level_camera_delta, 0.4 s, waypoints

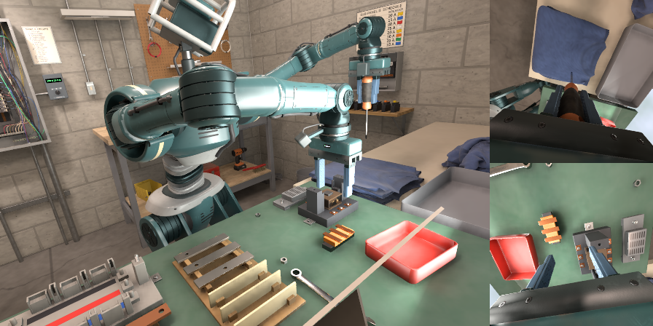R 184 288 599, 0 100 0, -60 0 80, 66. L 382 134 899, 0 100 0, 65 0 -76, 33. Base. Camera 401, -3 33 94, 99 10 0

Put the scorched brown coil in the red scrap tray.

R509501577500501500500 L500500500500500500467 B500500500
